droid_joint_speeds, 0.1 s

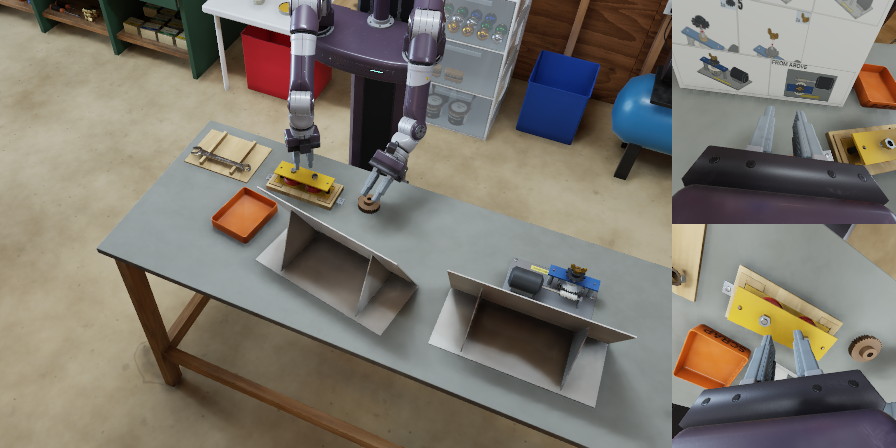R joints -21 48 18 67 0 46 -17, 530 -9 113, 1 0 -100, -61 79 0, 28. L joints 14 12 81 60 -46 -35 -157, 574 224 120, 80 -22 -56, -27 -96 0, 28. Torso joints 786. Base. Camera 1766 626 1452, -60 -26 -76, -40 92 1

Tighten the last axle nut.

[-0.09, 0.09, -0.05, -0.12, -0.01, 0.07, -1.82, 0.70, 0.00, 0.00, 0.00, 0.00, 0.00, 0.00, 0.00, 0.70, 0.000, 0.000, 0.000, 0.00]
